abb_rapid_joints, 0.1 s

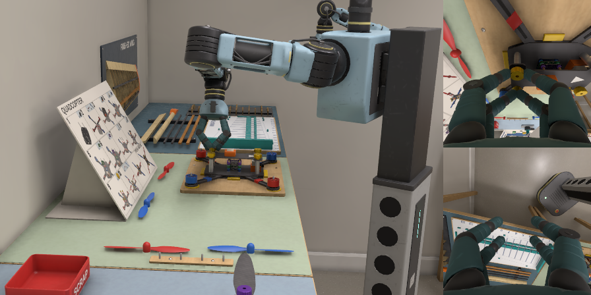R joints 116 98 -90 120 -79 114 70, 325 -424 254, 0 0 -100, -70 71 0, 42, tips 19 -29 131, 19 29 131, -19 29 131, -19 -29 131. L joints 103 40 -114 111 -84 93 -83, 391 202 89, -17 32 -93, -88 -48 0, 16, tips 19 16 130, 19 -16 131, -19 -6 127, -19 6 127. Torso joints 722. Base. Camera -486 1550 509, 51 -82 -26, -84 -54 2
T_ROB_R: MoveAbsJ [116.2,98.0,-89.7,120.4,-79.5,114.1,70.0], vmax, fine, tool0;
T_ROB_R: g_MoveTo 42.0;
T_ROB_R: Set_thumb [18.6,-29.2,130.6];
T_ROB_R: Set_index [18.6,29.0,131.4];
T_ROB_R: Set_middle [-18.6,29.0,131.4];
T_ROB_R: Set_ring [-18.6,-29.0,131.4];
T_ROB_L: MoveAbsJ [102.6,39.9,-114.0,110.8,-84.0,92.8,-83.5], vmax, fine, tool0;
T_ROB_L: g_MoveTo 15.7;
T_ROB_L: Set_thumb [18.6,15.8,130.4];
T_ROB_L: Set_index [18.6,-16.0,130.6];
T_ROB_L: Set_middle [-18.6,-5.9,127.4];
T_ROB_L: Set_ring [-18.6,5.7,127.4];
Set_torso [721.5];
Set_base [0.0,0.0,0.0];

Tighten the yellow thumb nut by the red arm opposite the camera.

T_ROB_R: MoveAbsJ [116.2,97.9,-89.7,120.3,-79.4,114.2,70.1], vmax, fine, tool0;
T_ROB_R: Set_thumb [18.6,-29.9,131.2];
T_ROB_R: Set_index [18.6,29.3,131.4];
T_ROB_R: Set_middle [-18.6,29.3,131.4];
T_ROB_R: Set_ring [-18.6,-29.3,131.4];
T_ROB_L: MoveAbsJ [105.4,41.3,-116.4,119.8,-96.2,89.9,-112.5], vmax, fine, tool0;
T_ROB_L: g_MoveTo 1.1;
T_ROB_L: Set_thumb [18.4,4.4,125.8];
T_ROB_L: Set_index [18.6,2.0,122.7];
T_ROB_L: Set_middle [-18.6,2.1,123.0];
T_ROB_L: Set_ring [-18.6,-3.3,122.6];
Set_base [-0.1,0.0,0.0];
